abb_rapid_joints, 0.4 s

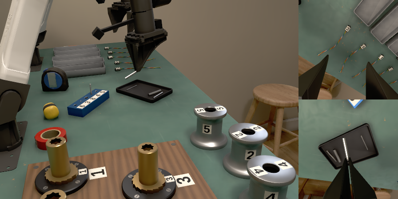R joints 30 27 80 68 94 9, 385 -119 78, 11 -2 -99, -36 93 -6, 5. L joints 22 27 68 84 90 52, 388 133 134, 2 0 -100, -50 87 -1, 75. Camera 227 -897 329, 22 89 -40, 97 -25 -3
T_ROB_R: MoveAbsJ [30.0,27.4,79.6,67.9,94.2,8.8], vmax, fine, tool0;
T_ROB_R: g_MoveTo 4.5;
T_ROB_L: MoveAbsJ [21.7,26.9,68.0,83.9,90.4,51.5], vmax, fine, tool0;
T_ROB_L: g_MoveTo 75.0;

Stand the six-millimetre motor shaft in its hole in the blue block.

T_ROB_R: MoveAbsJ [33.0,6.8,105.1,53.7,100.9,18.4], vmax, fine, tool0;
T_ROB_R: g_MoveTo 0.0;
